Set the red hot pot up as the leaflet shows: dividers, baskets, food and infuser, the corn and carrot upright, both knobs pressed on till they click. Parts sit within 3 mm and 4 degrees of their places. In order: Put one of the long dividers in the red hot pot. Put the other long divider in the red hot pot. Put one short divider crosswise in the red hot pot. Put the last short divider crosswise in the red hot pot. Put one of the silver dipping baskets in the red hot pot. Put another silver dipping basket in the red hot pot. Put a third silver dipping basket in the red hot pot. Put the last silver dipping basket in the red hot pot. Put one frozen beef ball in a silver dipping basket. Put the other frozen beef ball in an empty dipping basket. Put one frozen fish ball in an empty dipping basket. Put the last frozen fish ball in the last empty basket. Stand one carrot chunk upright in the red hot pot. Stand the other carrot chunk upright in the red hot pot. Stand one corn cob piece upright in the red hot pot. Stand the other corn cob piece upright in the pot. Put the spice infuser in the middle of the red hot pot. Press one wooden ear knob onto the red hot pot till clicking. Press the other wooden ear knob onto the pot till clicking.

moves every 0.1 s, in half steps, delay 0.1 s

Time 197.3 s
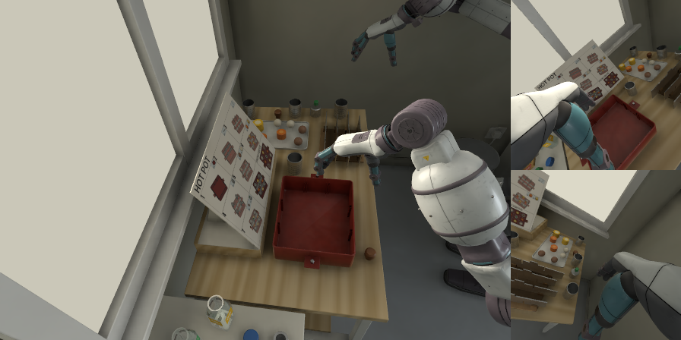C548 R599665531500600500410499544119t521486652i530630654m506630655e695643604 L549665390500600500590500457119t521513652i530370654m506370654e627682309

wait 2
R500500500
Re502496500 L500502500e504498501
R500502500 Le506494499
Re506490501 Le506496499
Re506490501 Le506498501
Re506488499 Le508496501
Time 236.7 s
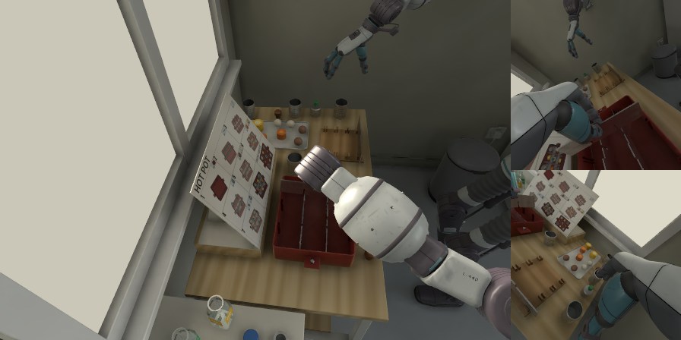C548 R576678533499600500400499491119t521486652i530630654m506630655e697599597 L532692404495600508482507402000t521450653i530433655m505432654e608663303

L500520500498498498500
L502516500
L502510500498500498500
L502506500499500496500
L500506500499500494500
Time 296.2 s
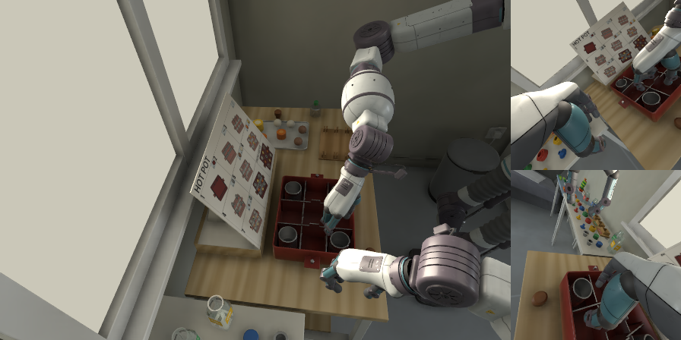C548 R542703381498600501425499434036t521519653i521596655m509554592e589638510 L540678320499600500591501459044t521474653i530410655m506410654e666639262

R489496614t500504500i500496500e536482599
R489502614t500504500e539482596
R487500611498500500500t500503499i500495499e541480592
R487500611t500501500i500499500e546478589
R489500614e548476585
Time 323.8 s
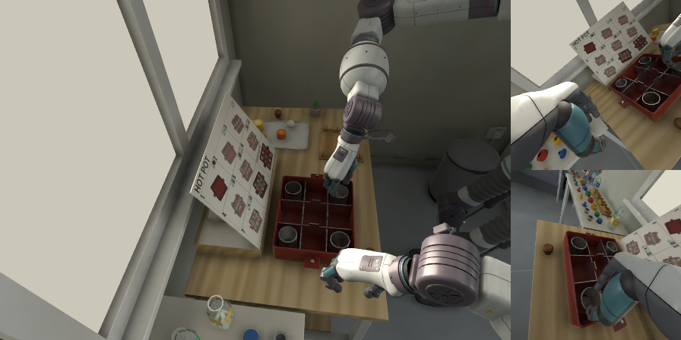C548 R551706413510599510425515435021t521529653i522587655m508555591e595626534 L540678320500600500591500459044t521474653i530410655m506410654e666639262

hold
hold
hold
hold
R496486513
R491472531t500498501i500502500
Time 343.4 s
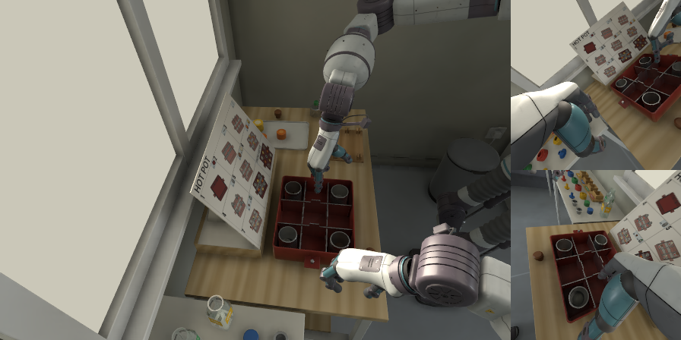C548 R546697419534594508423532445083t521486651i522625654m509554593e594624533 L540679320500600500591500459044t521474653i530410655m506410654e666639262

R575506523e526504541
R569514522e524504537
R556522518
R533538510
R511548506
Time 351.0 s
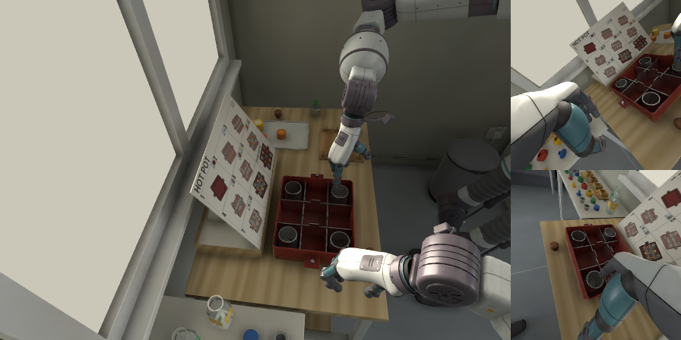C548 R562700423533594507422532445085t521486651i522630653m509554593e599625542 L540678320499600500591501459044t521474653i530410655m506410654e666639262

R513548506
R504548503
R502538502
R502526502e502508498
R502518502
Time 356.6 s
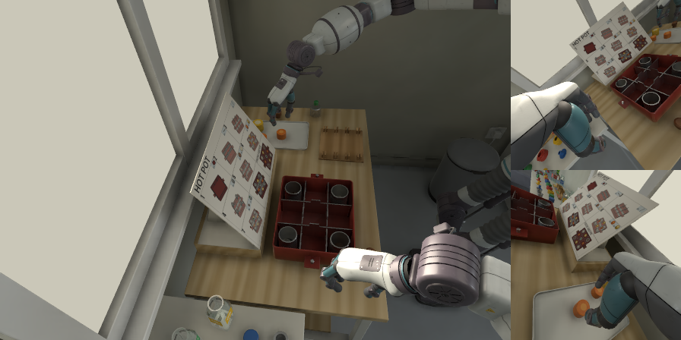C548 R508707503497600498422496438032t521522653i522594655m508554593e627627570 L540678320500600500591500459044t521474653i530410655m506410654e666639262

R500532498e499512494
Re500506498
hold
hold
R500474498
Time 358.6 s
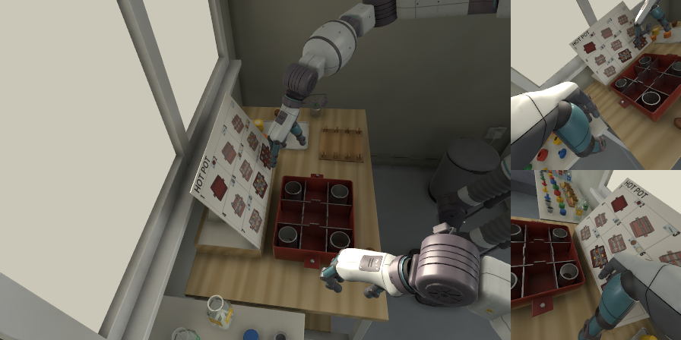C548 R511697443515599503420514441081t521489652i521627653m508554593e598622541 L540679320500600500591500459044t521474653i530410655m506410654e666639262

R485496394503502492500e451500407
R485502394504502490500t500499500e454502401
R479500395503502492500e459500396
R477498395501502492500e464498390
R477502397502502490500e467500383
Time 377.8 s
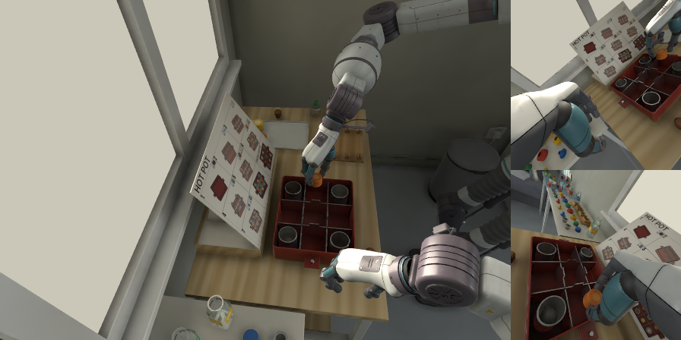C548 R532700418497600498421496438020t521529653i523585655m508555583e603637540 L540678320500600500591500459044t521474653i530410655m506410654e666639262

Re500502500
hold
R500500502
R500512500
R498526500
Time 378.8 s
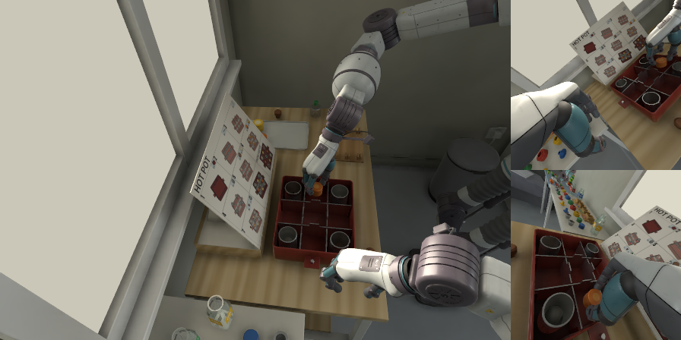C548 R532710417497600498422497438020t521529653i523585655m508555583e604643537 L540678320500600500591500459044t521474653i530410655m506410654e666639262

R500530498t500504499i500495499e505514495
R500520498t500501500i500498500e503510496
R500508500t500499500i500501500e500504500
hold
Rt500499500i500501500
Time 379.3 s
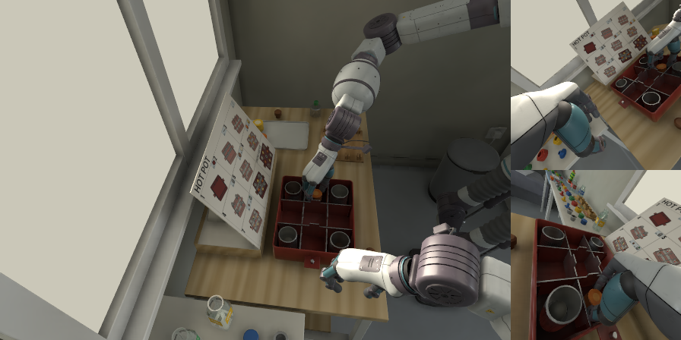C548 R532717417497600498422496438021t521528653i523586655m508555583e605646536 L540678320500600500591500459044t521474653i530410655m506410654e666639262

Rt500498500
Rt500495500i500502500
Ri500503499
Rt500494500
Rt500493500i500501500
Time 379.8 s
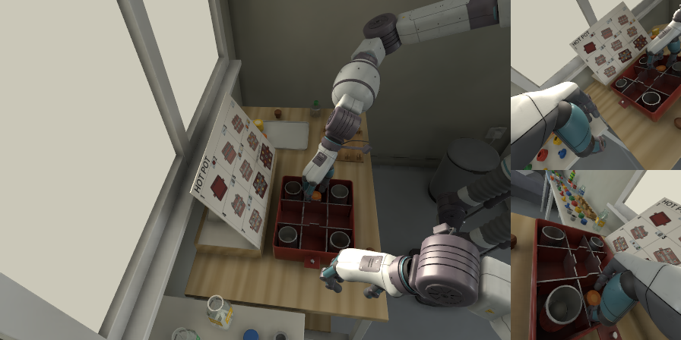C548 R532718417497600498422497438023t521528653i522588655m508555583e605646536 L540679320500600500591500459044t521474653i530410655m506410654e666639262

hold
R502496502t500492500
R502472502i500499500
R501448504t500492501
R498434510
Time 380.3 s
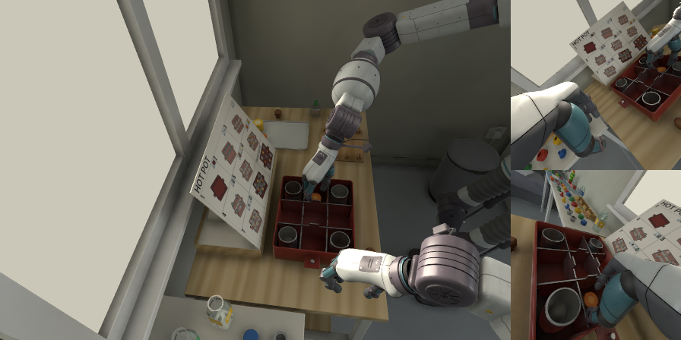C548 R532714417497600499422497438028t522523653i522589655m508555583e604645536 L540679320500600500591500459044t521474653i530410655m506410654e666639262

R497440518i499504500m500500502e496464522
R486456544500502500500i499506500m500500506e506462536
R477474573t499502500m500500507e520466550
R472490595i500502500m500500506e531472558
R471496603m500500504e534472561
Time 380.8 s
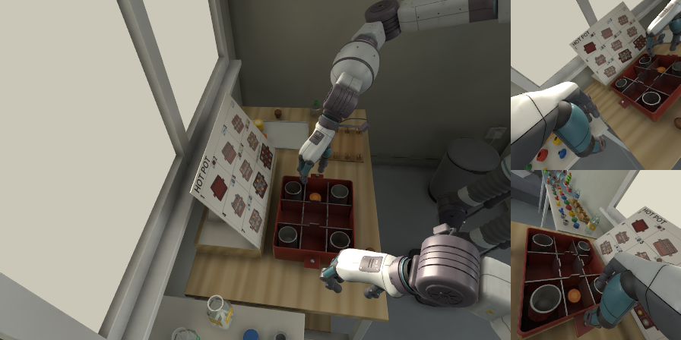C548 R529703428496600499421496438034t521520654i522595655m508554590e606637544 L540679320500600500591500459044t521474653i530410655m506410654e666639262

R470500604t500501500e535472557
R471502603e536474553
R469498602e535474546
R467500602500500500500e531476542
R465500602e528478537
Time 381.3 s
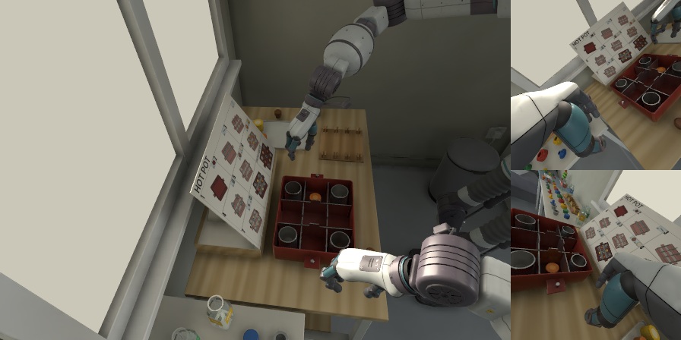C548 R522702455496600498421496438033t521521654i522595655m508554592e615630558 L540678320500600500591500459044t521474653i530410655m506410654e666639262

R461502599e523480530
R455498596e516482523
R450500593e510484514
R441502587
R429498581
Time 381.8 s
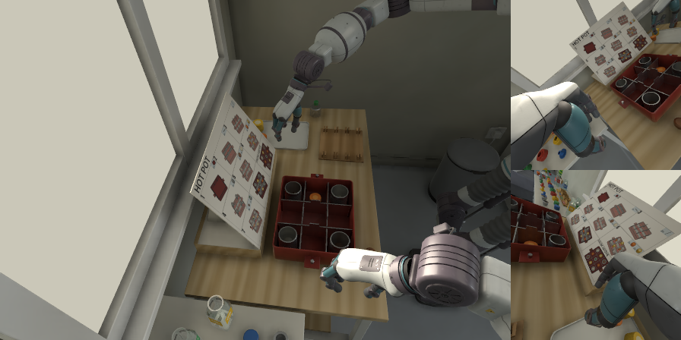C548 R511703480496600498422496438033t521521654i522595655m508554592e620625565 L540678320500600500591500459044t521474653i530410655m506410654e666639262

R421504570
R417512557
R424532544e465520458
R439554534e469528456
R464562520e479532466
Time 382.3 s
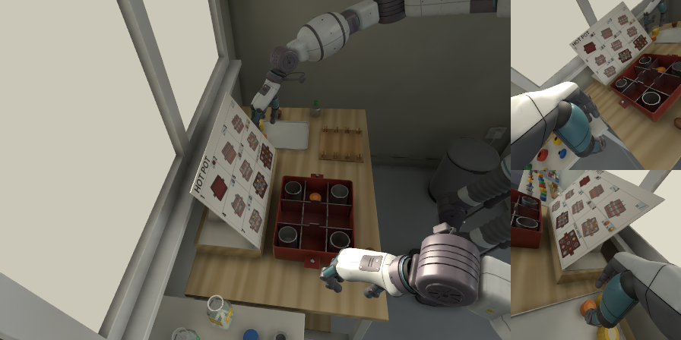C548 R491707497497600498422496438033t521521654i522595655m508554592e614627558 L540678320500600500591500459044t521474653i530410655m506410654e666639262

R484554510e492528476
R498534502e498516489
hold
hold
hold
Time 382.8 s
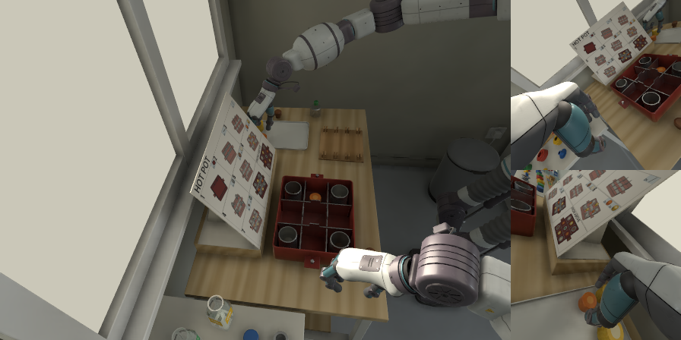C548 R488716499497600498422496438033t521521654i522595655m508554592e611633553 L540678320500600500591500459044t521474653i530410655m506410654e666639262

R498512498
R501526496t500503500i500497500
R501532496t500506500i500494500
R500526498i500494500
R500516500t500506500i500494500
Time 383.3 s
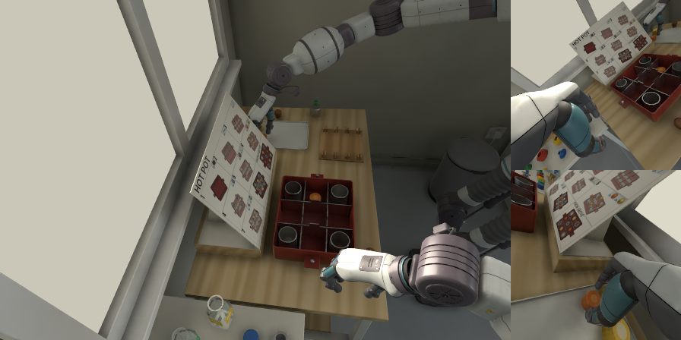C548 R488720498497600498422496438027t521525654i522591655m508554592e611635552 L540678320500600500591500459044t521474653i530410655m506410654e666639262

Rt500505500i501493500
Rt500505500i501493500
Rt500502499i500497499
Rt501506498i501495498m500500498
Rm500499496
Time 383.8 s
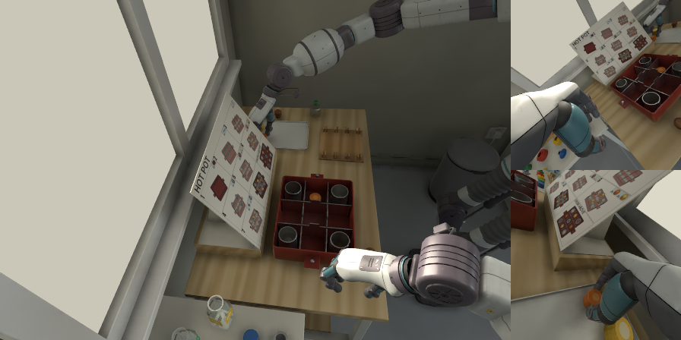C548 R488722498496600498421496438021t521529654i522585655m508554592e611636551 L540678320500600500591500459044t521474653i530410655m506410654e666639262

hold
Rm500500496
Rm500500496
hold
R500496500m500501497
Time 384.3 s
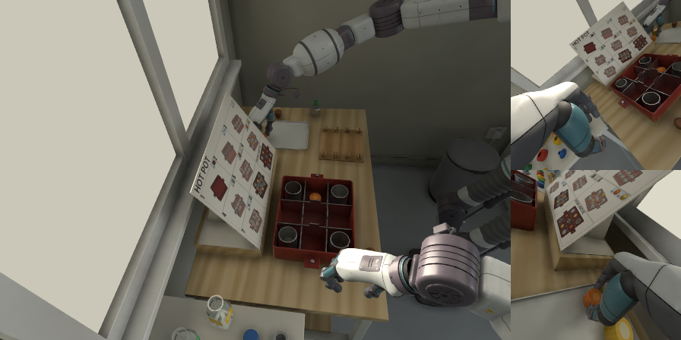C548 R488722498496600498421496438020t521530653i523585654m509554586e611636551 L540678320500600500591500459044t521474653i530410655m506410654e666639262

R500472500
R502442500
R510414500e509450532
R523406496e515444541
R543418495e528450549
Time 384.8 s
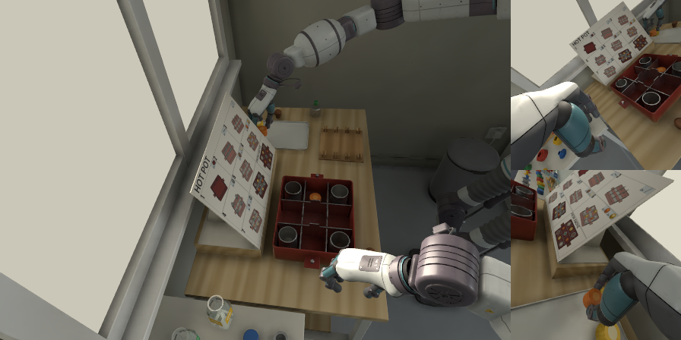C548 R489709498496600498421496438020t521530653i523585654m509555584e612631555 L540678320500600500591500459044t521474653i530410655m506410654e666639262

R561446486e536468549
R568472467e534480538
R566490444e522488524
R556500420
R542500406
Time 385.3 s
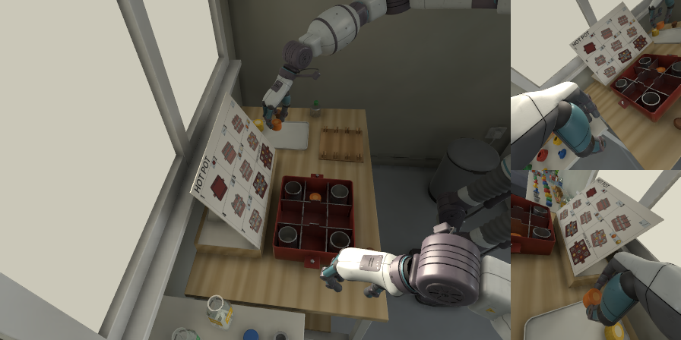C548 R505699489496600499421496438020t521530653i523585654m509555584e620622565 L540678320500600500591500459044t521474653i530410655m506410654e666639262

R534500396
R528500395e468506470
R522500394e464508463
R518498394e463512457
R518500392e461516453
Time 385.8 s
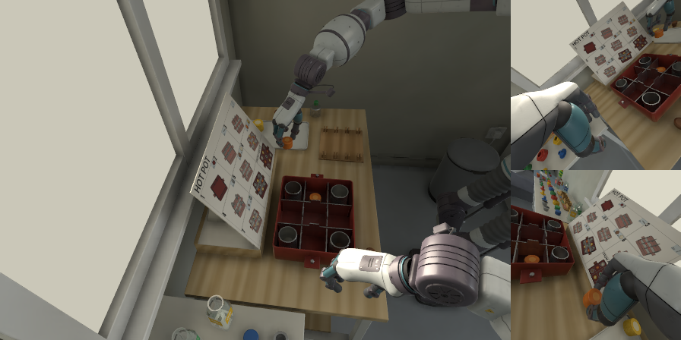C548 R512699462496600498421496438020t521530653i523585654m509555584e614624560 L540678320500600500591500459044t521474653i530410655m506410654e666639262

R518500392e460516449
R518502394
R516498393500498500500
R516500393
R518500394e460516434
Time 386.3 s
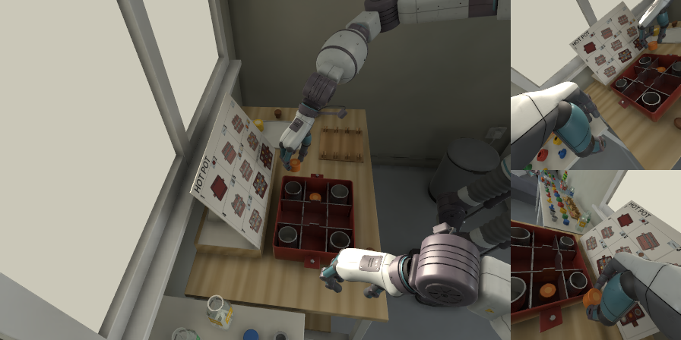C548 R516699434497600498422496438020t521530653i523585654m509555584e604629546 L540678320500600500591500459044t521474653i530410655m506410654e666639262

R518500394e463514433
R516498393e463514429
R518500392e466516423
R518500392e469516422
R516498393e471514418
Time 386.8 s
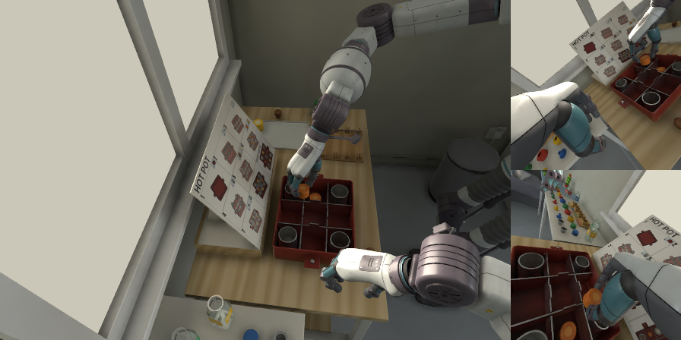C548 R521699406497600498422497438020t521530653i523585654m509555584e594633528 L540678320500600500591500459044t521474653i530410655m506410654e666639262

R516500393e474516416
R516500393e476514415
R517502397e480512415
R514500415e486508429
R510502439e491506448
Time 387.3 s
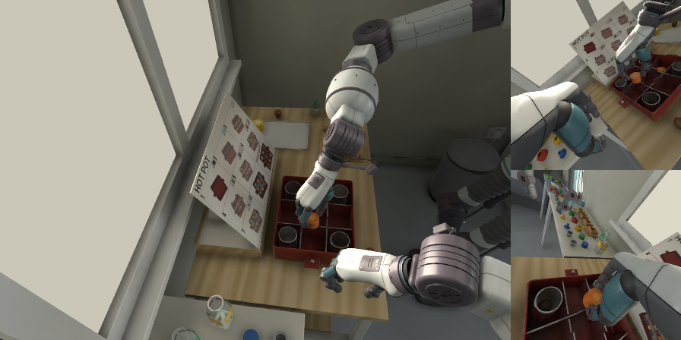C548 R525699378497600499422497438020t521530653i523585654m509555584e587636506 L540678320500600500591500459044t521474653i530410655m506410654e666639262

R505502468
R502500490
hold
hold
R500512500t502505500i500495500m500500499
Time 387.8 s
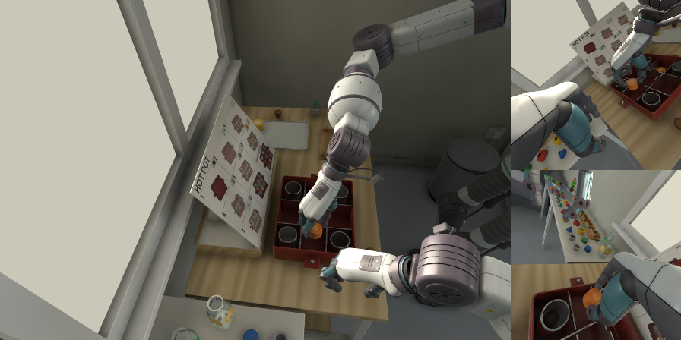C548 R525699372497600498422496438020t521530653i523585654m509555584e586637498 L540678320500600500591500459044t521474653i530410655m506410654e666639262

R498526498
R498542498
R498550500
R500556502
R502556500e509526493
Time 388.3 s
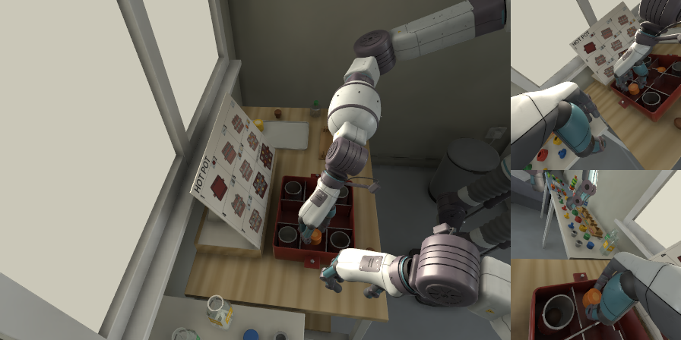C548 R525709372497600498422497438020t523530654i522586655m509555583e587641497 L540678320500600500591500459044t521474653i530410655m506410654e666639262

R500544500e507518495
R500532500t500504499i500496499e507514497
R500516500t500501500i500499500e504508499
R500508502t500499500i500501500e502504498
Re502502500
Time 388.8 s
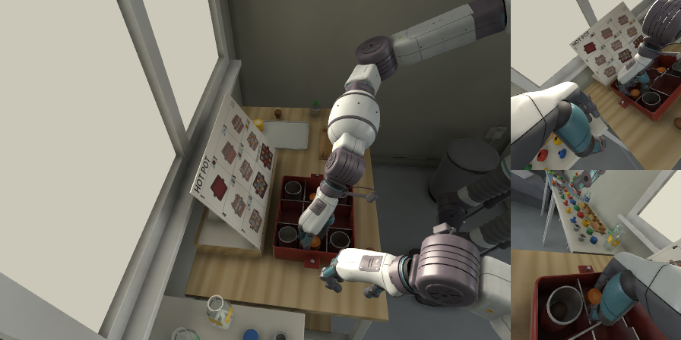C548 R525717372497600498422496438021t522530654i522586655m509555583e589646496 L540678320500600500591500459044t521474653i530410655m506410654e666639262

Rt501498500
Ri500501500
Rt501495500i500503500
Rt501494500i499503499
Rt501493500
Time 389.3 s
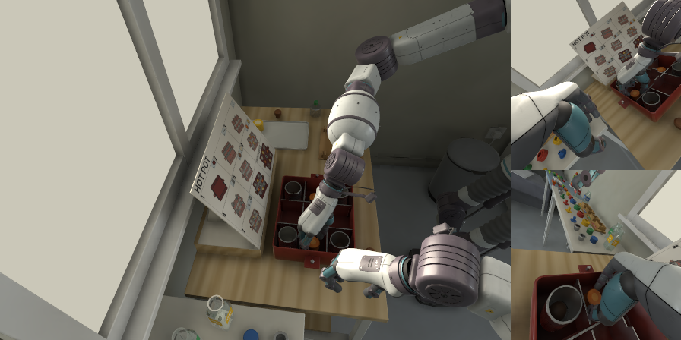C548 R525717372497600498422497438023t522529653i522589655m509555583e589646495 L540679320500600500591500459044t521474653i530410655m506410654e666639262

Rt502492500i500501500
hold
Rt502492501
R504492499
R504464499t503492501
R504442503
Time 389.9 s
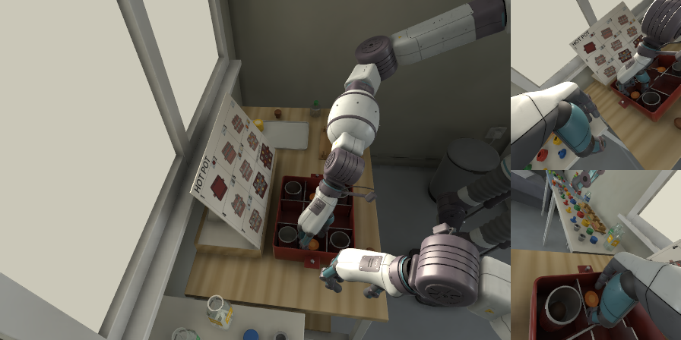C548 R525716372497600499422497438029t521524654i522591655m509555583e589646495 L540679320500600500591500459044t521474653i530410655m506410654e666639262

R501438508e489468518
R497454528t500498500i500504500m500500504e493472531
R490468561t498498500i499507500m500500507e503476557
R487480591t497499500m500500507e513480581
R484488609t498500499m500500505e519480592
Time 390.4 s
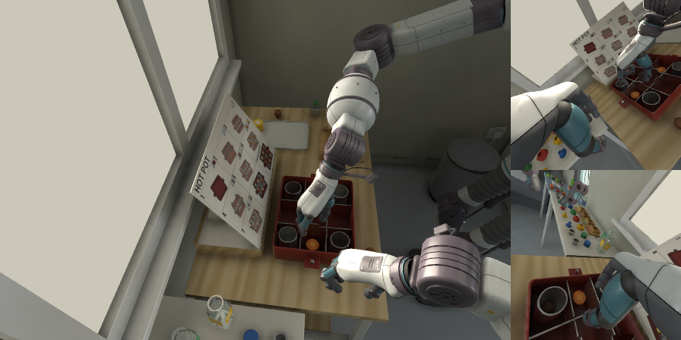C548 R524704381496600499422496438037t523518654i521596655m509555588e587639503 L540679320500600500591501459044t521474653i530410655m506410654e666639262

R485494613m500500503e525482593
R483498613m500500502e527482590
R483498611500498500500e530482586
R485502613m500500501e533482583
R485500613e535480579
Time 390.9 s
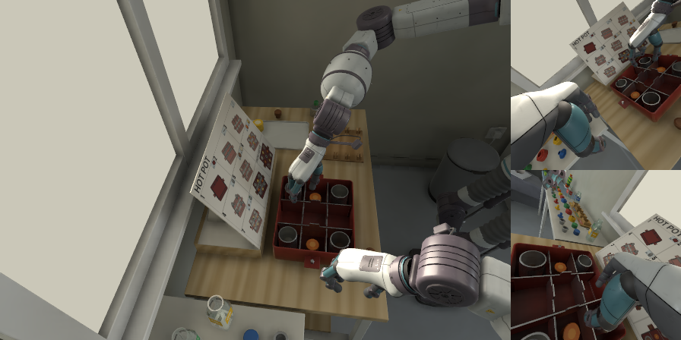C548 R520703410496600498422495437037t522518653i521598655m509554592e594635527 L540679320500600500591500459044t521474653i530410655m506410654e666639262

R483500613e536478575
R483500613500498498500e537478571
R483500613e539478567
R483500613e540476564
R485502613e541476560
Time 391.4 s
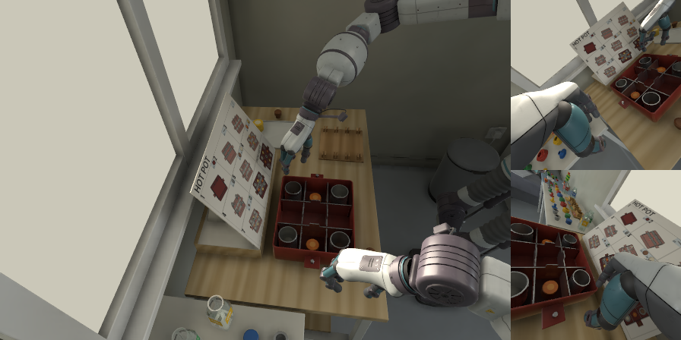C548 R516702440496600498423496436037t522518653i521598655m509554593e604629546 L540678320499600500591501459044t521474653i530410655m506410654e666639262

R485502613e539478555
R483500613e540480551
R479500612500498500500e537482545
R477502612e534484538
R473502609e529488531
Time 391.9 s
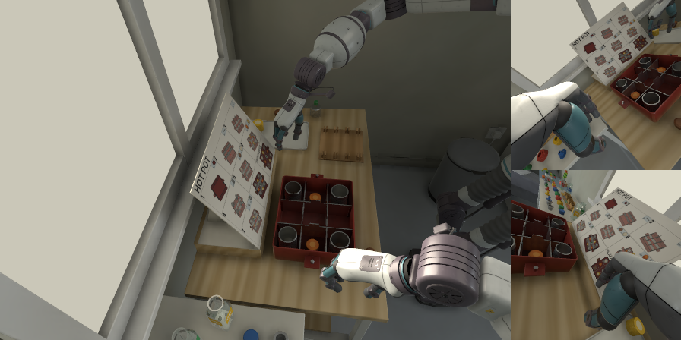C548 R512702469496600498424496436037t522518653i521598655m509554593e615624561 L540678320499600500591501459044t521474653i530410655m506410654e666639262

R468502608e524492524
R462500607
R452500603
R443502596500498500500
R432502588
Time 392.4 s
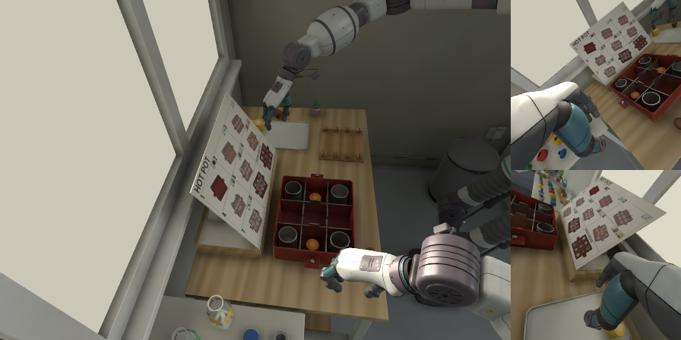C548 R502703497496600498424496435037t522518653i521598655m509554593e621623566 L540678320500600500591500459044t521474653i530410655m506410654e666639262

R426508581e467512466
R425526573502500500500e457518452
R435542560
R461554538
R481548517
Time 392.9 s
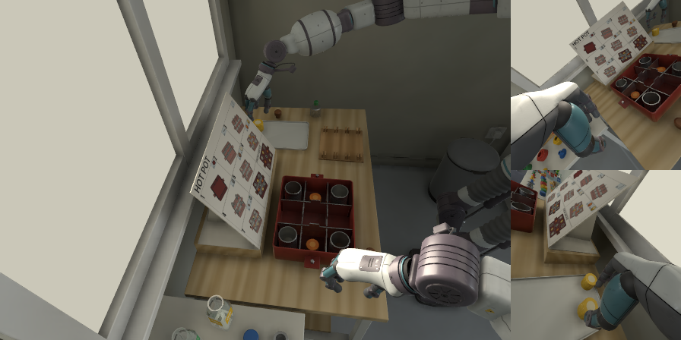C548 R485709516497600497425496434037t522518653i521598655m509554593e612628556 L540679320500600500591500459044t521474653i530410655m506410654e666639262

R495528505
hold
hold
hold
hold
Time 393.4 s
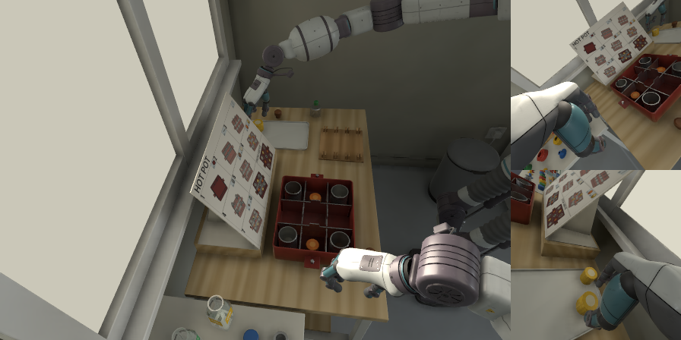C548 R484713518496600498424496435037t522518653i521598655m509554593e611632553 L540678320500600500591500459044t521474653i530410655m506410654e666639262

R500512500500498500500
R500524498t499501500i500497499
R502530498t500505500i501494499
R500526500i501495500
R500514502t500504500i500496500
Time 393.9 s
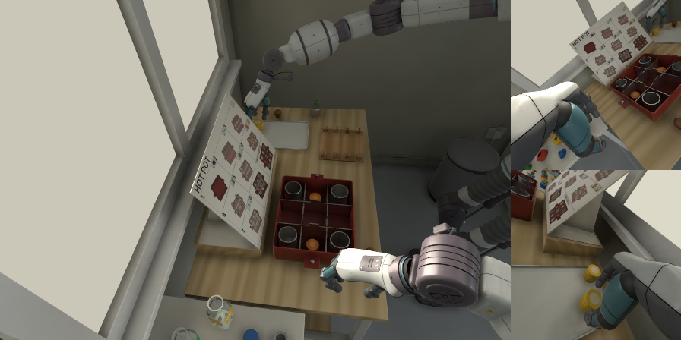C548 R484718517497600498425496434033t522521653i522594654m509554593e610634551 L540678320500600500591500459044t521474653i530410655m506410654e666639262

R500506500500500498500t500503500i500496500
Rt500503500i500496500
Rt500503500i500496500
Rt500504500i501496500
Rt500501500i500499500
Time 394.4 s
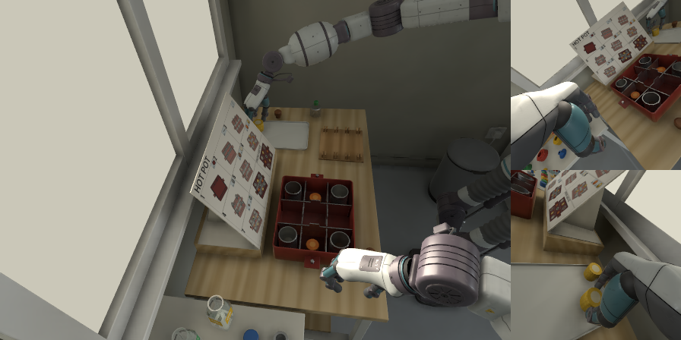C548 R484719518497600498425497434026t521525653i522589655m509554593e610635550 L540678320500600500591500459044t521474653i530410655m506410654e666639262

Rt500504499i500497499m500500497
Rm500499496
Rt500504500i500495500m500500496
Rm500500496
R500494498m500500496
R502470498t501506499i501495499m500500496e503478517
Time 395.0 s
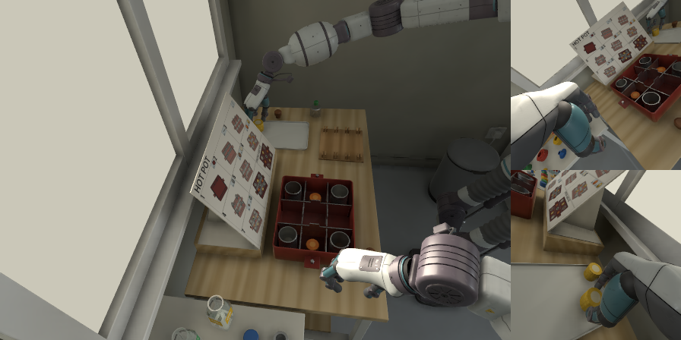C548 R484719518497600498425497434025t521526653i522588655m509554588e610635550 L540678320500600500591500459044t521474653i530410655m506410654e666639262

R503440496e507462530
R512412490e515450541
R528406476e526448549
R550420458e536454553
R567446438e540462551
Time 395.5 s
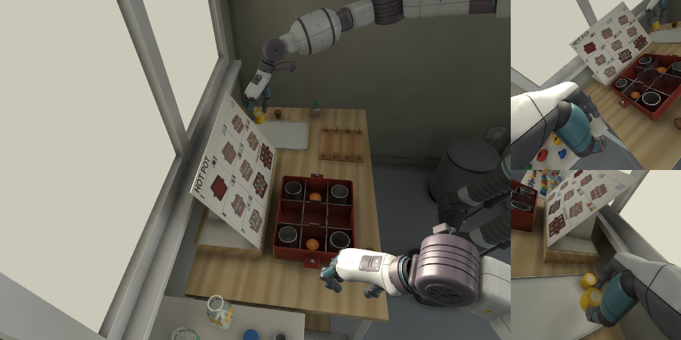C548 R487703515497600498425496434024t522527653i523588655m509554584e613626558 L540678320500600500591500459044t521474653i530410655m506410654e666639262

R572474423e534474540
R567490414e522484524
R555500402e505492505
R540500395e489494492
R529502387e475498480
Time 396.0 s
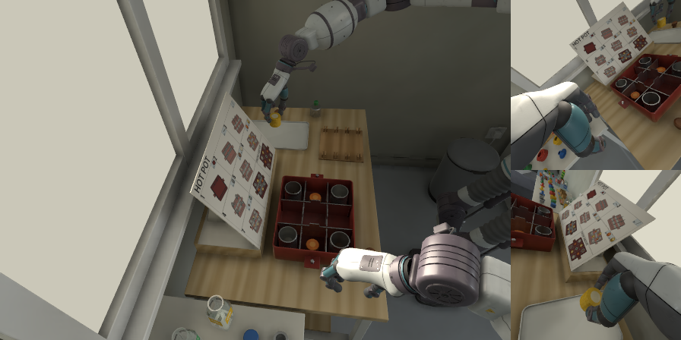C548 R503696495497600498425496434024t522527653i523588655m509554584e620619567 L540678320500600500591500459044t521474653i530410655m506410654e666639262

R523502388e468502472
R515496387e464502463
R513500387e459506457
R509498386e456508450
R507500388e456510446
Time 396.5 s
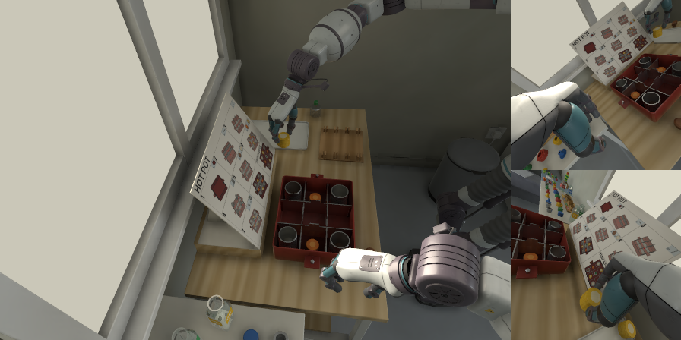C548 R508696465497600498425497434024t522527653i523588655m509554584e611619559 L540678320500600500591500459044t521474653i530410655m506410654e666639262

R503500387e455512442
R503500387e456512438
R505502387e456514434
R505496387e459512432
R507500388e459514428
